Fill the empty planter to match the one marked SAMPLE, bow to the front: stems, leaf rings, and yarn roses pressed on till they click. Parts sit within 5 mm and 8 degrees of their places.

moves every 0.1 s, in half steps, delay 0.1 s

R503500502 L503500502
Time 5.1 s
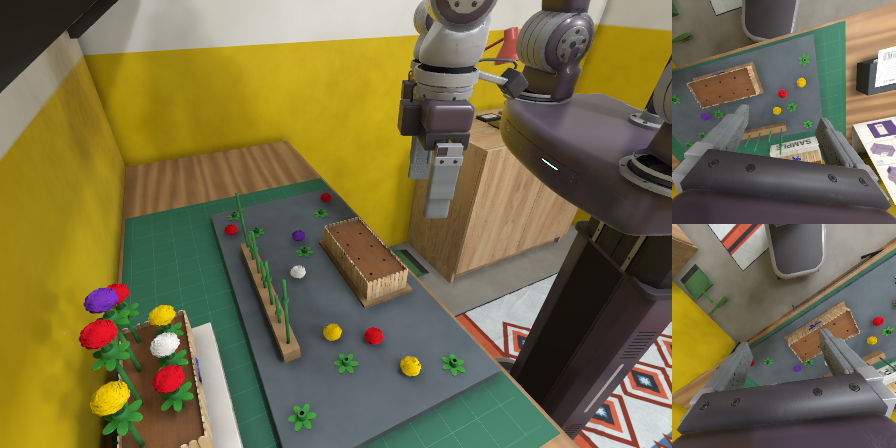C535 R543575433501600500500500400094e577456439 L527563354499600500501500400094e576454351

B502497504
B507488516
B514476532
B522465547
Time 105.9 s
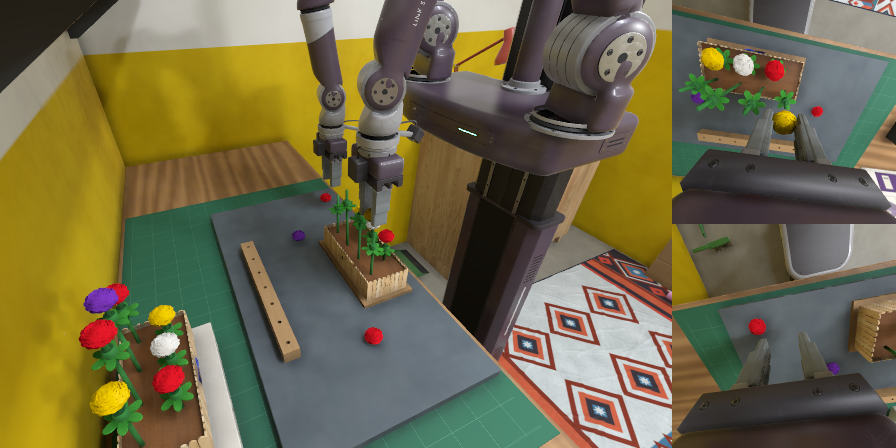C535 R494620472501600499542498409041e490493472 L514593384500600500542500409032e542472385

R480552556
R490544530
R498524511
hold
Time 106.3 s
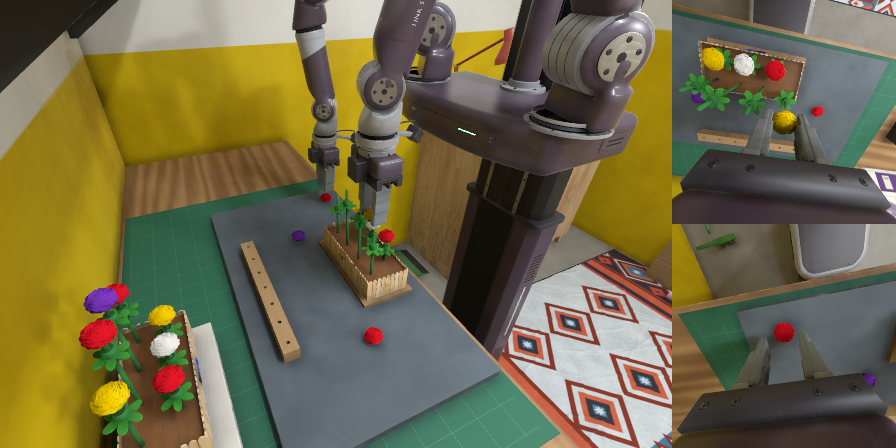C535 R490629480500600499542499409041e486502480 L514593384500600500542500409032e542472385

R503500499
hold
hold
hold
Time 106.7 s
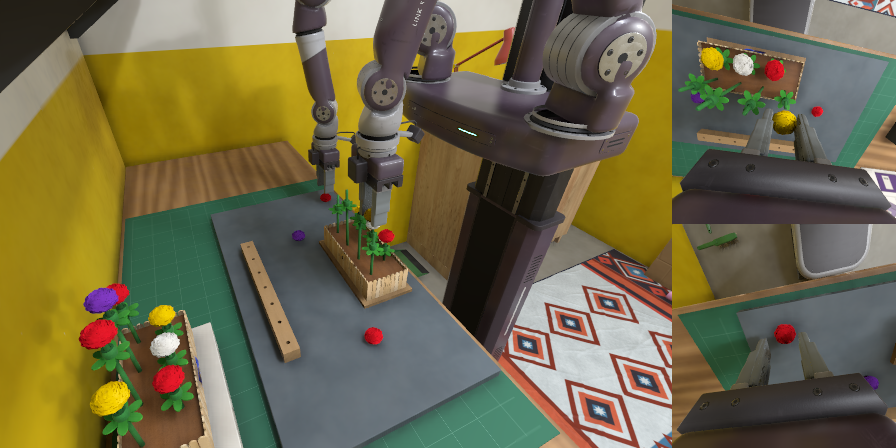C535 R490630480500600500542500409041e486502480 L514593384500600500542500409032e542472385

R501498498
R502496497 L504500498
hold
hold
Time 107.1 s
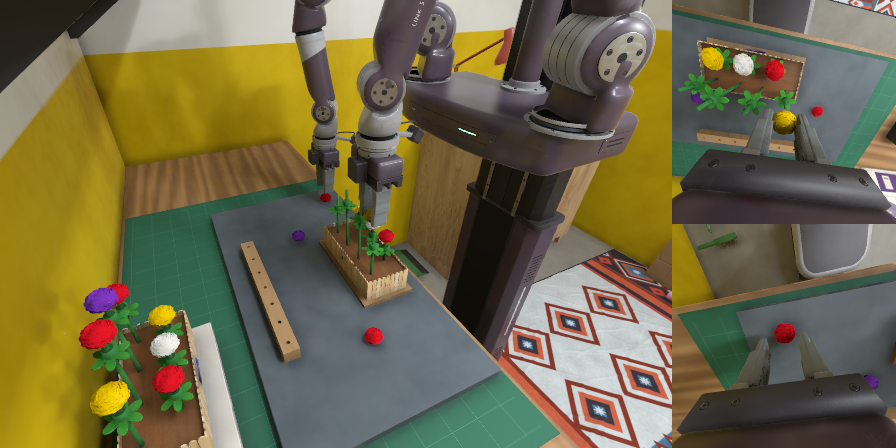C535 R490629479500600500542500409041e486502480 L514593384500600500542500409032e542472385

hold
R501508498 L506510499
R502520497 L509520501
R501530498 L507524500
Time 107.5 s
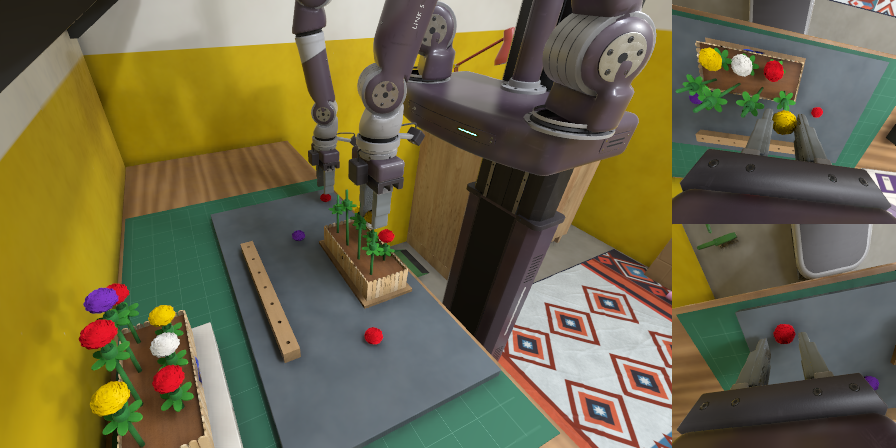C535 R490632479500600500542500409041e486504480 L514595384501600500542500409032e540473385

R501536498 L504522501
R501532498 L503522499
R503524499 L503522499
R503512499502500501500 L503520499
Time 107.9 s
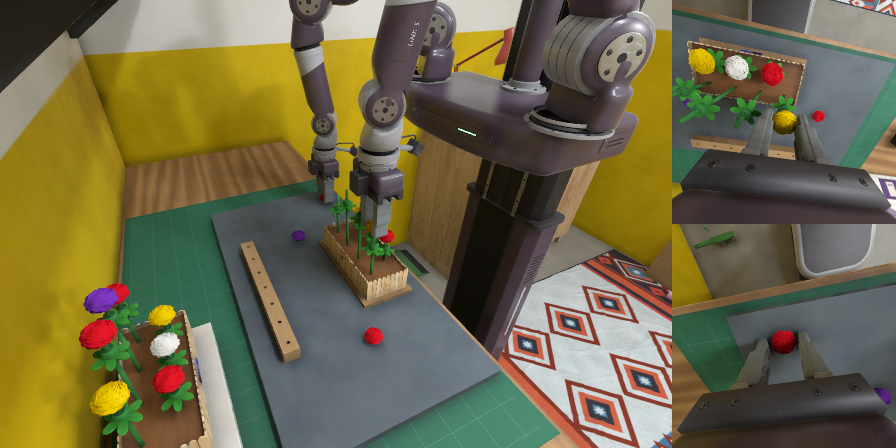C535 R490639479500600500542500409041e484511480 L514600384501600500542500409032e538477385

R503502499 L504518501
L504518501
L503520499
L506514499
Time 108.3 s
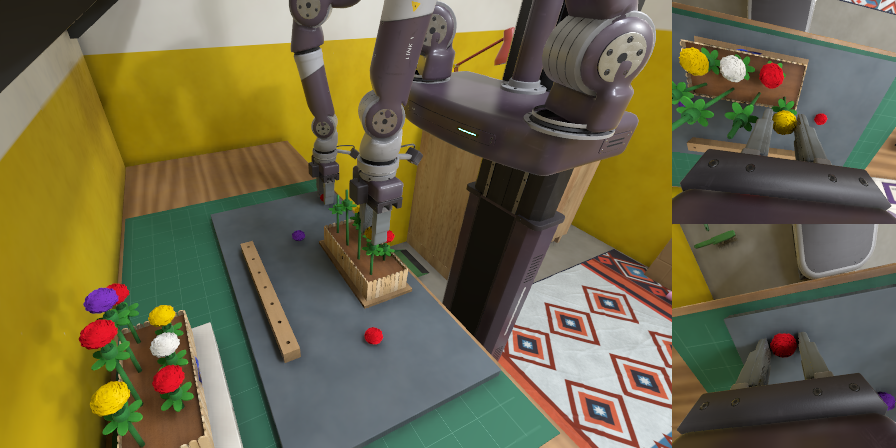C535 R490639479500600500542500409041e484512479 L514603384500600500542500409032e536480385

hold
L507504497
L505498496
L504496498
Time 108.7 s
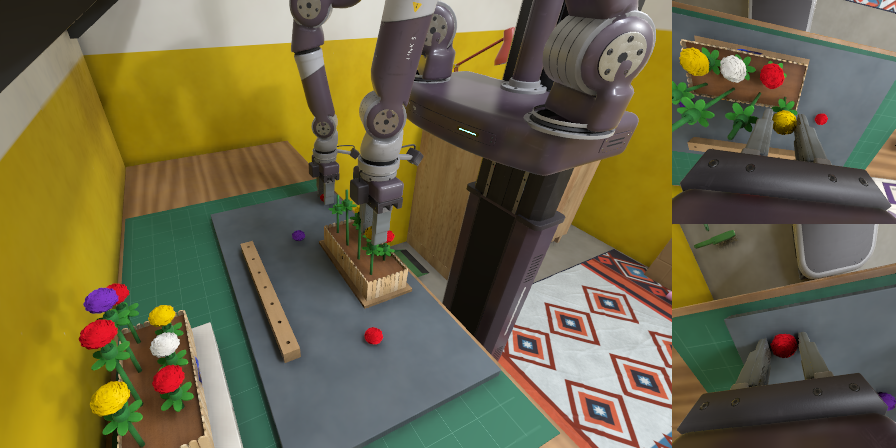C535 R490639479500600500542500409041e484512479 L515603384500600500542500409032e536479385

hold
hold
hold
hold
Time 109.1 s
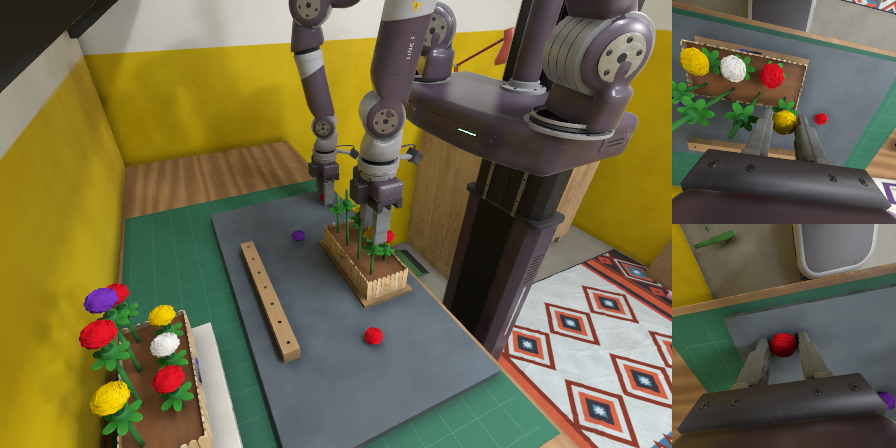C535 R490639479500600500542500409041e484512479 L515603384500600500542500409032e536479385

L504498498
hold
L506498499
hold
hold
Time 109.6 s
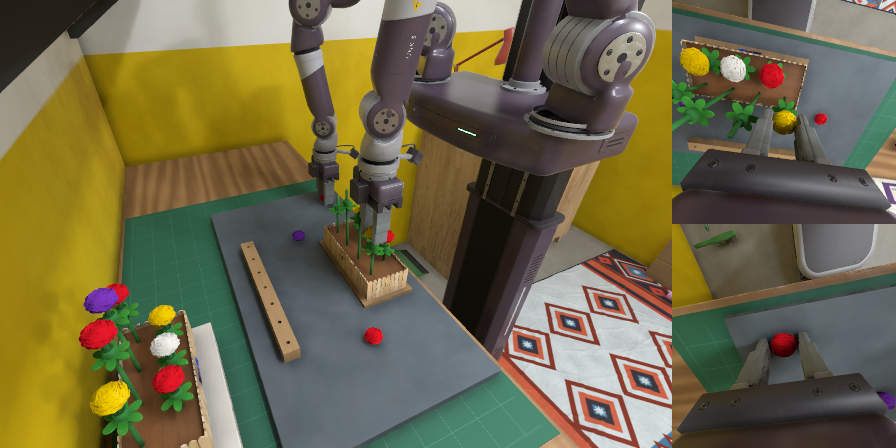C535 R490639479500600500542500409041e484512479 L515603384500600500542500409032e536479385

hold
R503498499500500500460 L504498498498500499510
L504498498498500499509
L503498499500500500500
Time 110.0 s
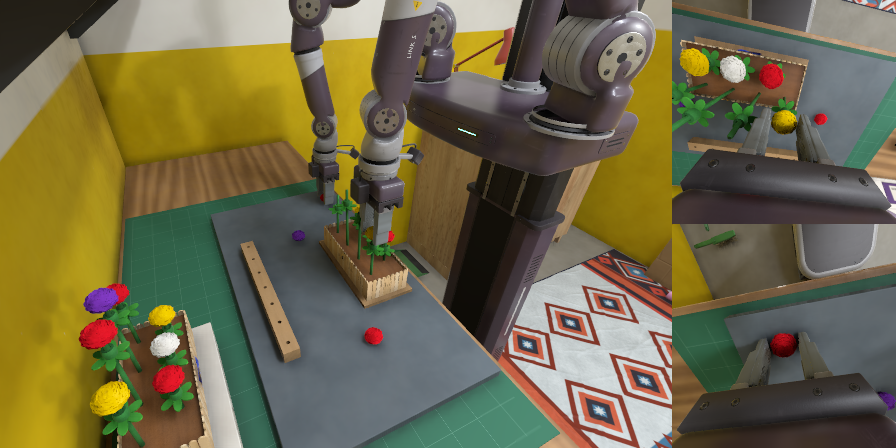C535 R490639479500600500542500409032e484512479 L515603384500600500542500409042e536479385

hold
R501488498 L501490498
R502470497 L501474498
R503444488 L503456495
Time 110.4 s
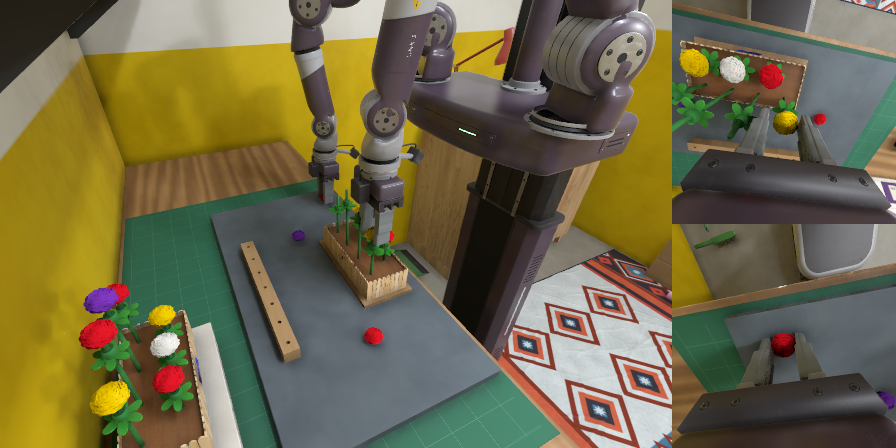C535 R490637479500600500542500409032e485509479 L515602384500600500542500409041e538477385

R508422469 L504442486
R511414447 L502450463
R511418428 L502474435
R512428415 L499502413
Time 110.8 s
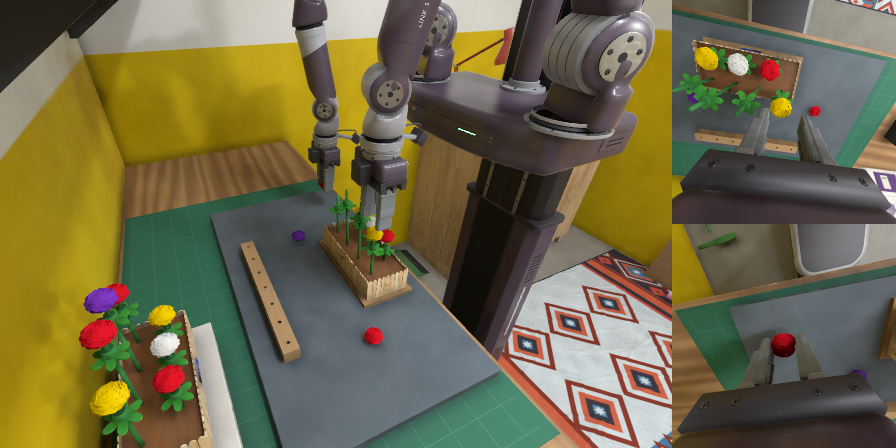C535 R491622472499600501542501409032e490493468 L515592379500600500542500409041e543471381

R512436408497498498500 L499524406
R513444403 L500546412
R514448402e536450423 L502564427498500499500e486530467
R516450403e535454425 L503580444
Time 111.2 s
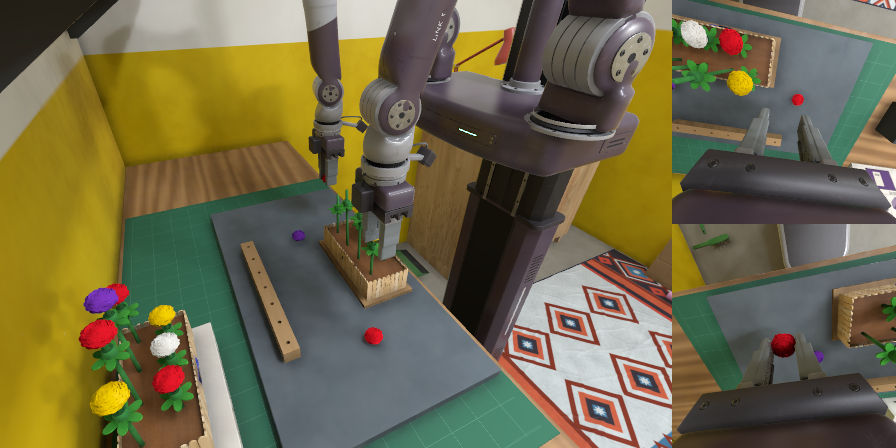C535 R493609452500600501542501409032e499480452 L514598361500600501542500409041e540478369

R516452403 L500592460
R514452402 L500598474
R512450401 L503598485
R512456412 L503584492
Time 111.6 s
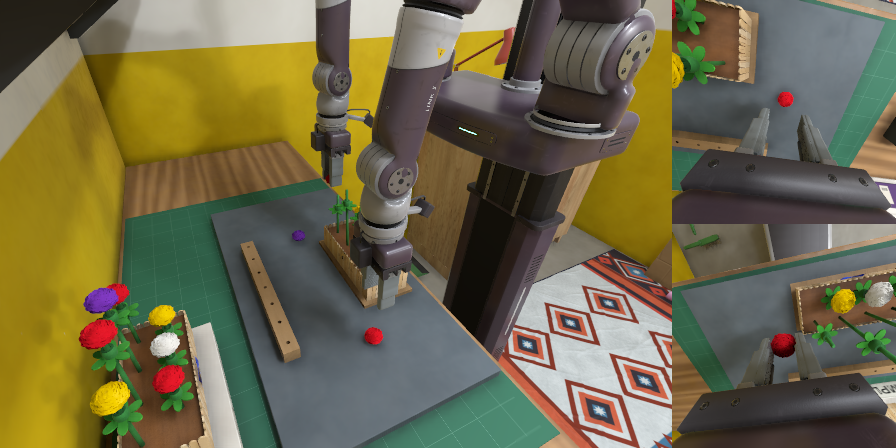C535 R496599432500600501542501409032e509472440 L514617353501600501542500409041e533496361

R514468435 L502562497
R509480461 L502536501
R504490483 L502516504
R499498497498500499500
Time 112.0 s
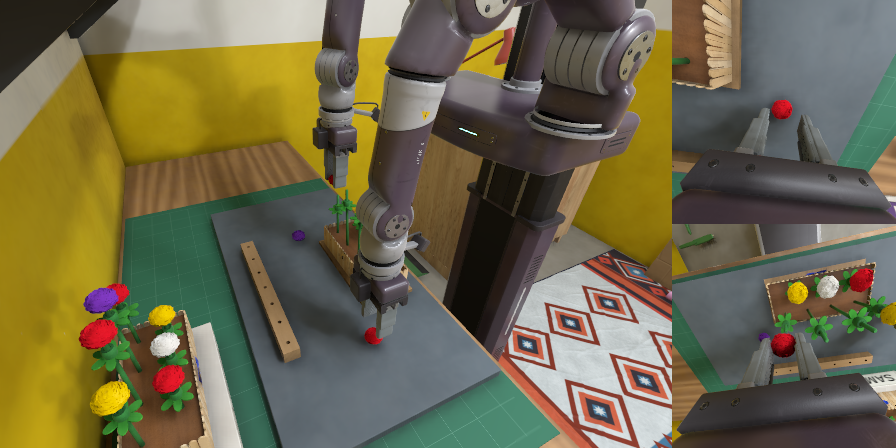C535 R498593420500600501542501409032e514470436 L514629352501600500542500409041e531504360

hold
R502498501
hold
hold
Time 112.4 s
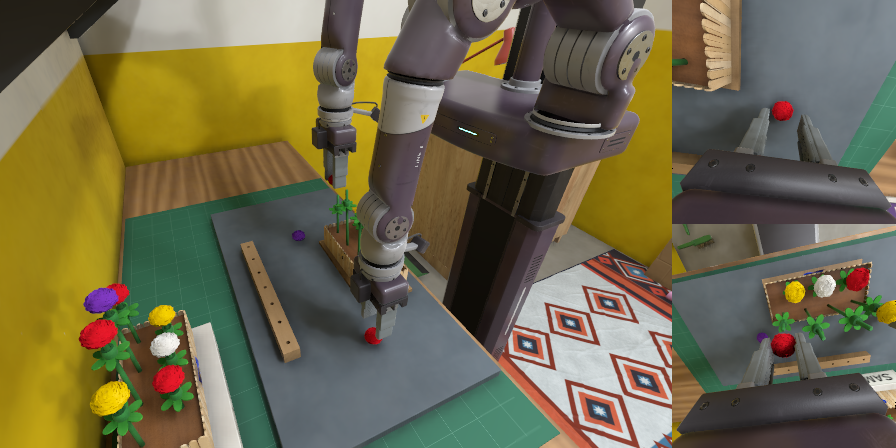C535 R498593420500600500542500409032e514470436 L515629352501600500542500409041e531504360

hold
R501500503 L499498502
L498498503
hold
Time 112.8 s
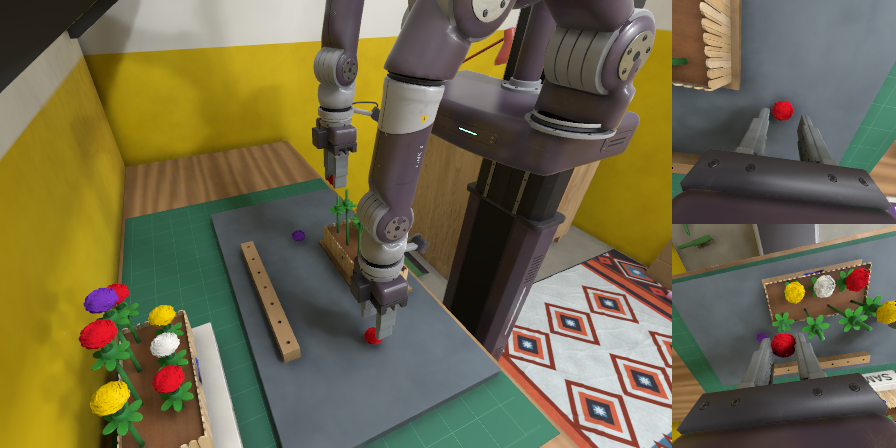C535 R498593420500600500542500409032e514470436 L514629352501600500542500409041e531504360

hold
R503498502
R503500502 L502500501
R505510503 L502508501
R508520503 L502518501
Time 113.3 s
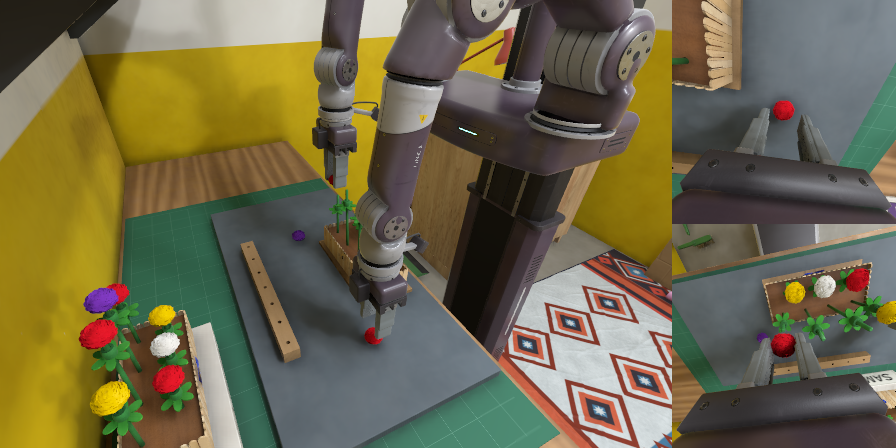C535 R498594420500600500542500409032e514470436 L514629352501600500542500409041e530505360

R508524503 L502530501
R503522502 L500536500501502503500
R502520501 L500532500
R503522502 L502524501
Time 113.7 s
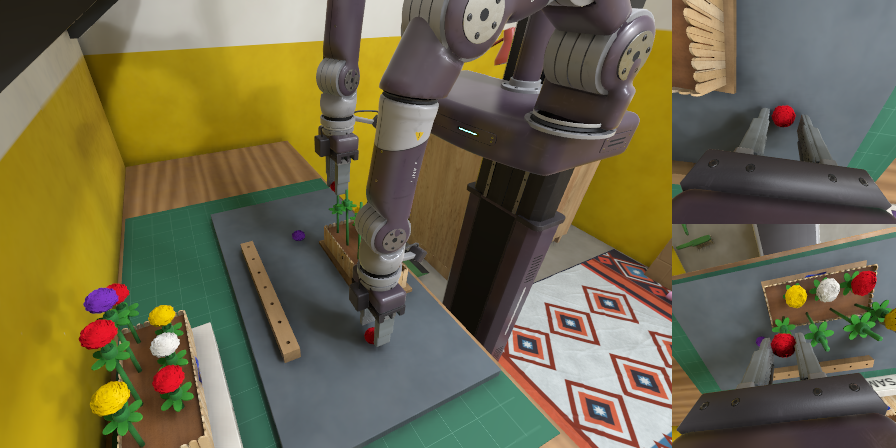C535 R498599421500600500542500409032e512474434 L514636352500600500541500409041e529512359

R502520501 L503512502
R501518503
R501518503
R501518503
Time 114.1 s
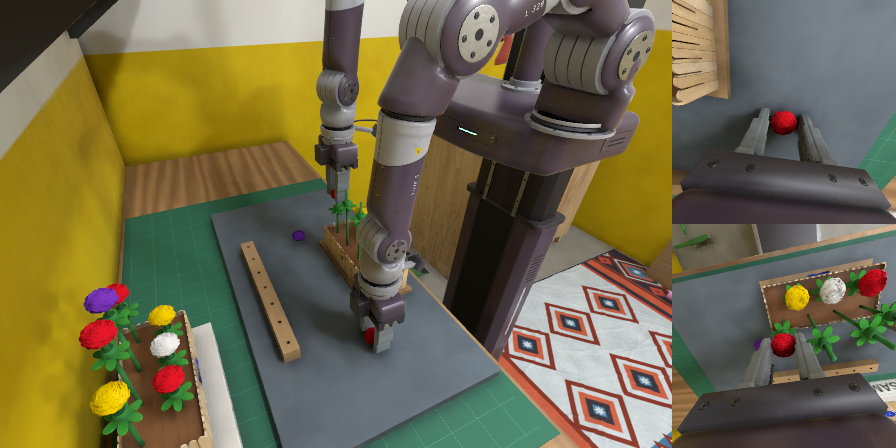C535 R499603421500600500542500409032e510478432 L514639352500600500541500409041e529513359

R502516504
R501512503
R501506503
R502500501
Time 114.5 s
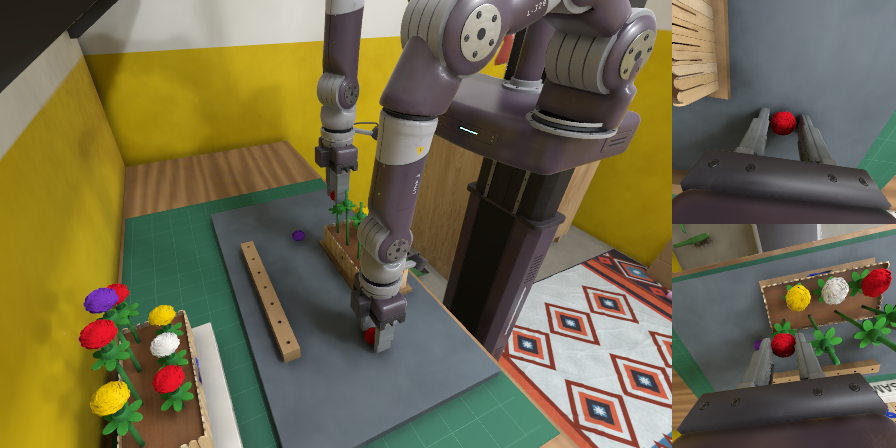C535 R498604421500600500542500409032e510478432 L514639352500600500541500409041e529513359

R502498501
hold
L502498501
hold
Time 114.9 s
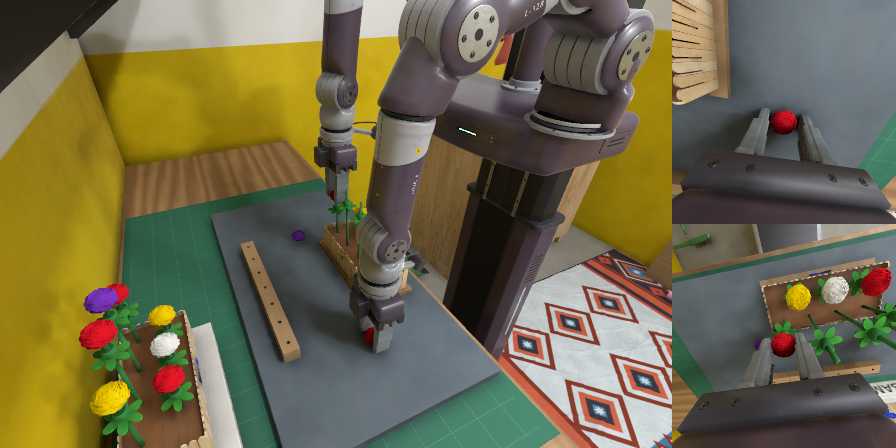C535 R498603421500600500542500409032e510478432 L514639352500600500541500409041e529513359

R502498501500500500510 L502498501500500500460
R502498501500500500509
hold
hold
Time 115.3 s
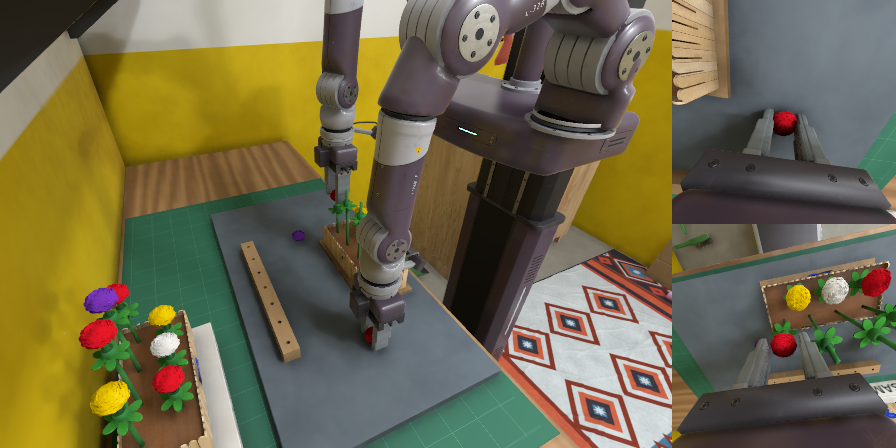C535 R498603421500600500542500409041e510478432 L514639352500600500541500409032e529513359

R502496501 L502496501
R502480501 L502478501
R501460503 L501456503
R490444508 L500426507
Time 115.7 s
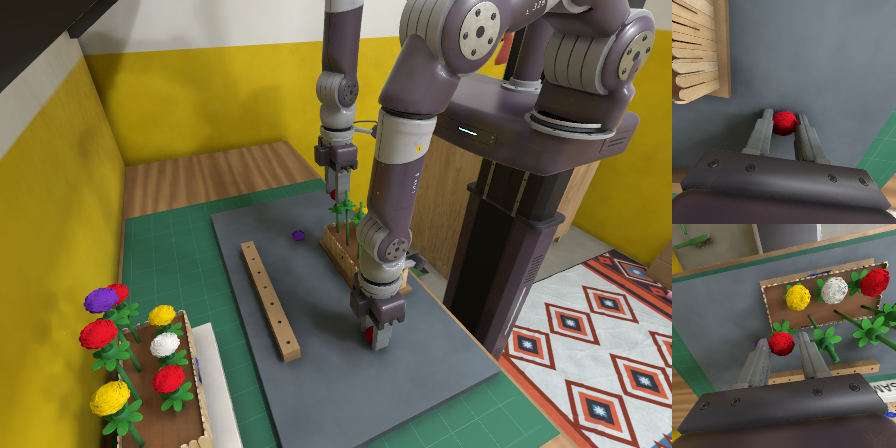C535 R498601421500600500542500409041e511474434 L514636352499600500541500409032e530509359

R474442514 L500404512
R446468524 L499394523499498497500
R422504533 L497394534
R413542534 L494400546
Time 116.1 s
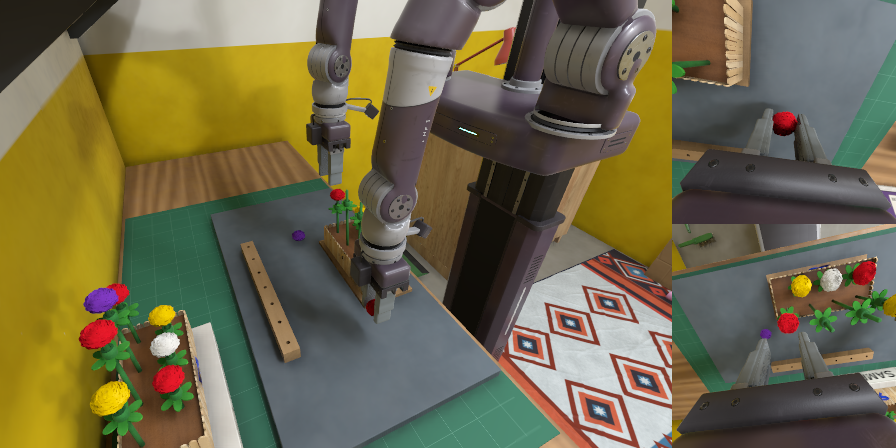C535 R491592424500600500542500409041e508471441 L514616355499600499542500409032e534490365

R423570531 L492406557
R446590524 L493414569
R465600518 L493422581
R481606511499502504500 L492432590
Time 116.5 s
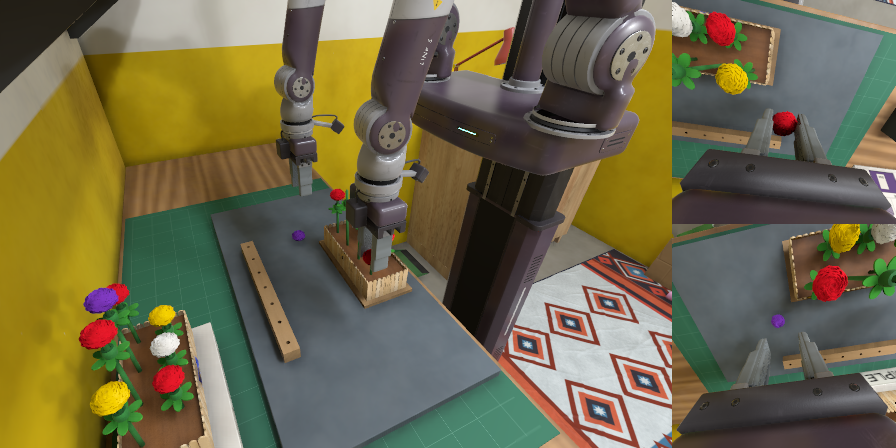C535 R476608429502600500542499409041e494487441 L512597368500600499542499409032e541475377

R488604507 L490440596
R495584504 L487448597
R499558502 L488454592
R502530501 L493472574
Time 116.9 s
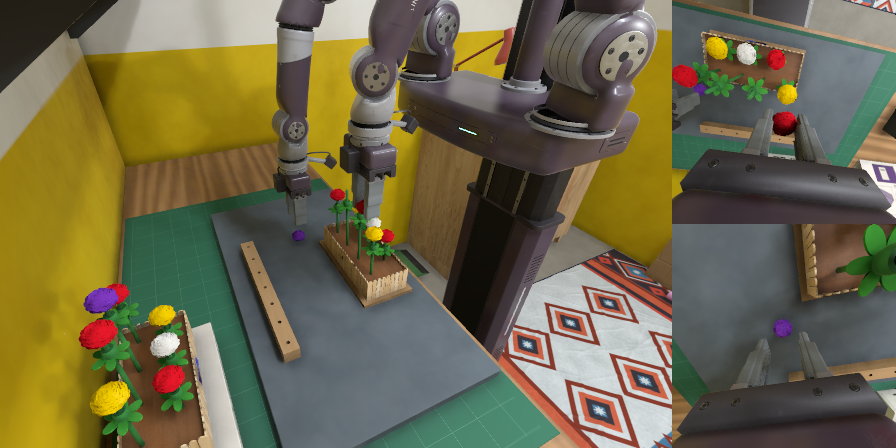C535 R474627430501600500541500409041e488503439 L509585387500600499542499409032e545467389

R503510499 L496490550
L498500525
hold
L503500499500498500500
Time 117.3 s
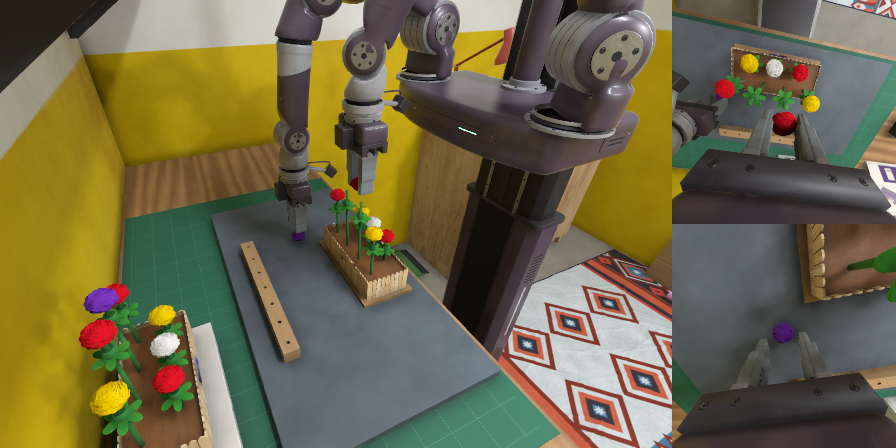C535 R474630430500600500542500409041e488504438 L508583396500600500542500409032e545467393

hold
hold
R503508502 L505508503
R502518504500498500500 L509520504
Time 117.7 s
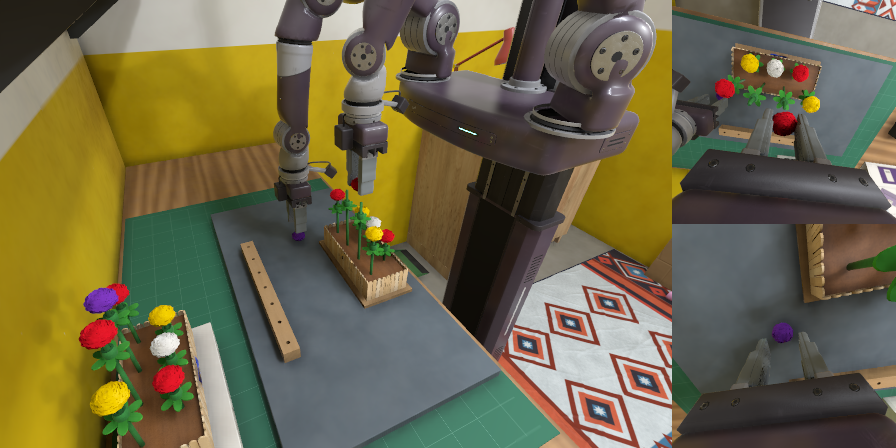C535 R474630430500600500542500409041e488505438 L508583396500600500543500410032e545468393

R502530504 L508526503
R502536501 L504524501
R502532501 L502520501
R503524499 L503520499
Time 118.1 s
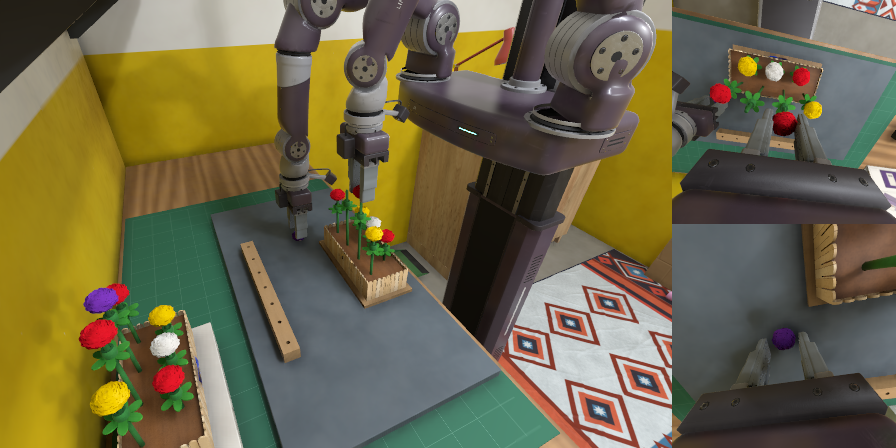C535 R474636431500600500542500409041e487511438 L509589396501600500543499410032e542471393

R503512499 L503520499
L504520501
L504520501
L502518501
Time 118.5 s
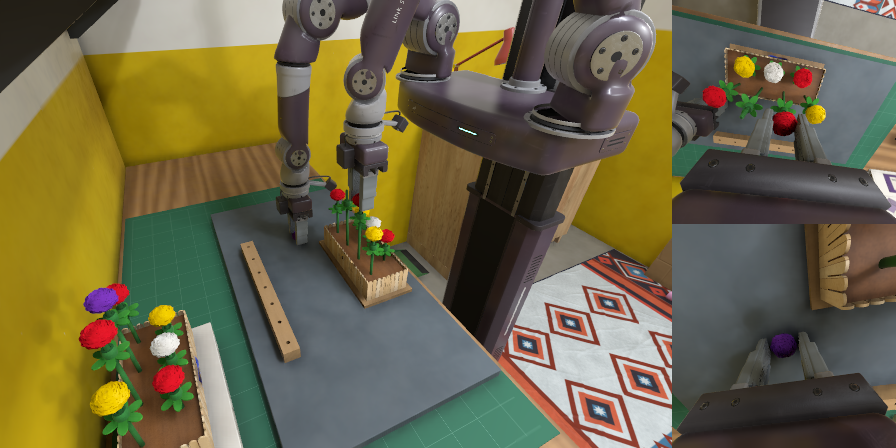C535 R474639431500600500542500409041e487513438 L509593396501600500543499410032e540474393

hold
hold
L503504499
L503498499
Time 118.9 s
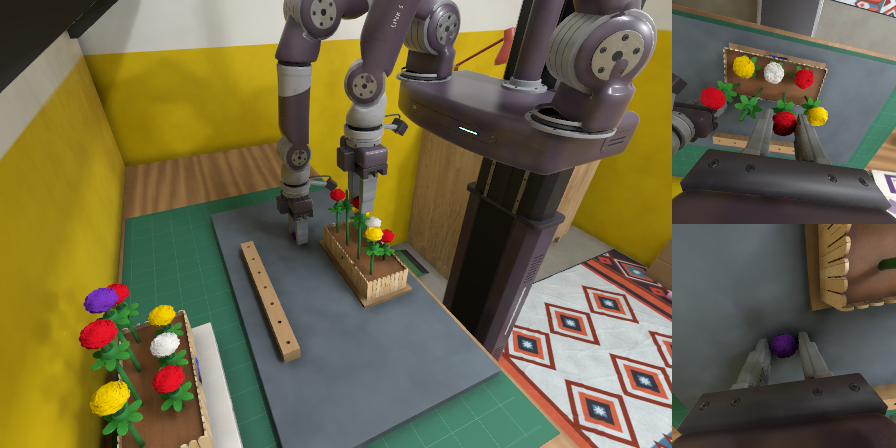C535 R474639431500600500542500409041e487513438 L509594396500600499543499410032e540474393

L504496501
hold
hold
hold
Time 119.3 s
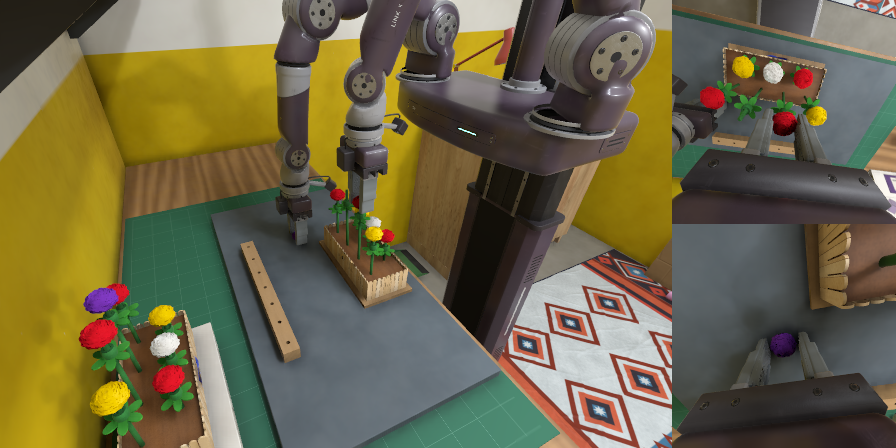C535 R474639431500600500542500409041e487513438 L509594396501600499543499410032e540474394

R502498501500500500460 L502498501502500501510
L502498501502500501509
hold
hold
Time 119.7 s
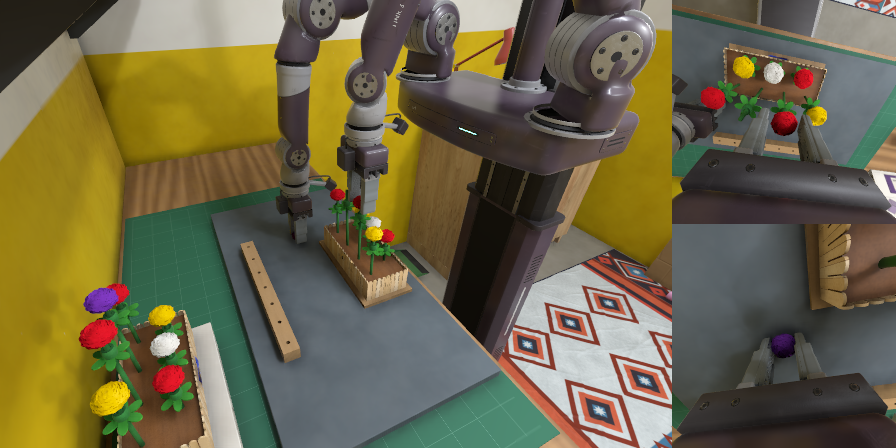C535 R474639431500600500542500409032e487513438 L509593396500600500543500410041e540474393

R503496499 L503496499
R503480499 L503480499
R503460499 L504462498
R506432499 L508448488
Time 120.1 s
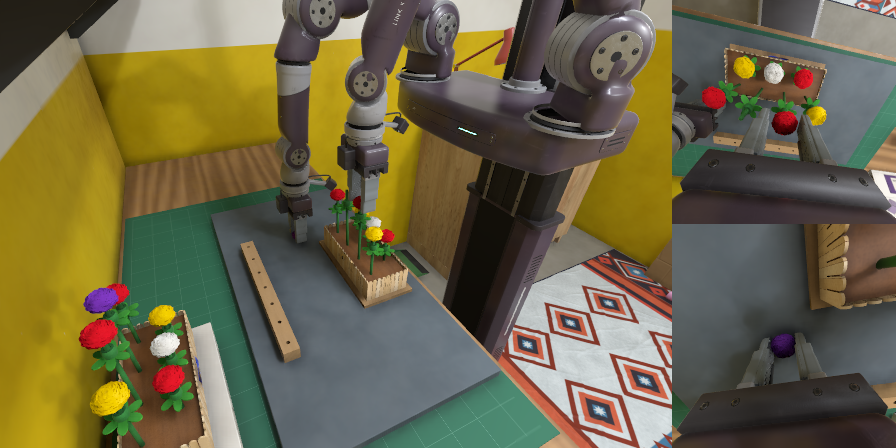C535 R474636431500600500542500409032e487509438 L509591396500600500543500410041e543471393

R509410497 L515444474
R515398491 L528456446
R521396485 L541472422500502500500
R529398478 L547488409
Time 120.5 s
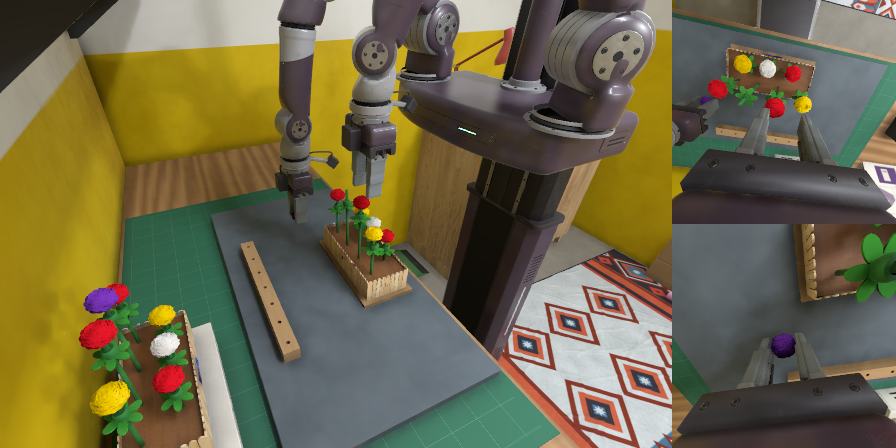C535 R476618430499600499542500409032e494490439 L513581389500600500543500410041e551464387

R537402472 L548496405
R547410464 L548502405
R555418459 L549506406498500499500
R565428454 L548508407
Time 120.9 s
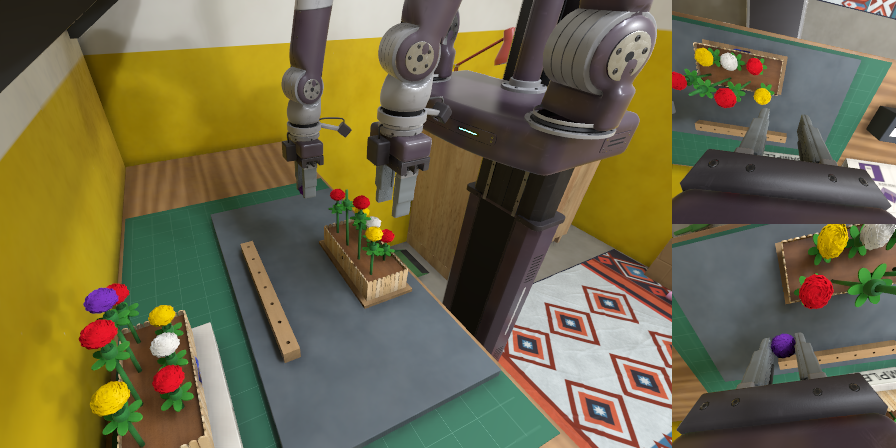C535 R483598423499600500542500409032e506474439 L522580369499600501542501409041e556462376

R570434450499502497500 L547508413498500499500
R571442446 L538506431
R569450449 L527504451
R553472463 L514502475
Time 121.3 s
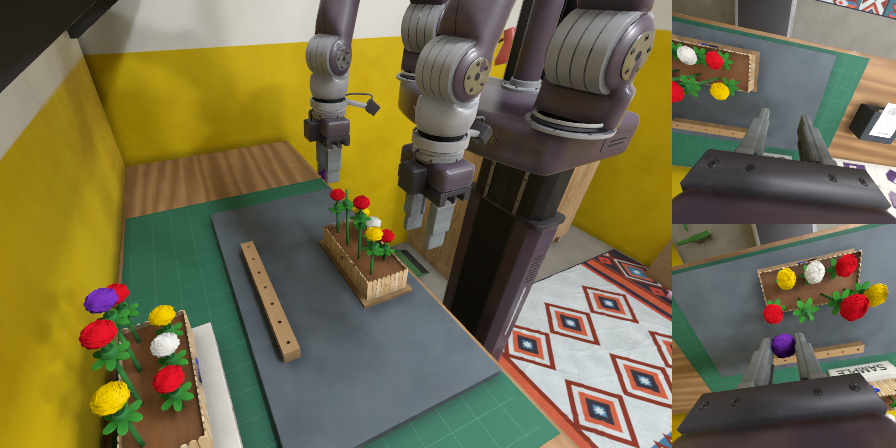C535 R497585413499600500542501409032e520465437 L531582352499600501542502409041e559463368

R534490477
R517500489 L500500500
hold
hold
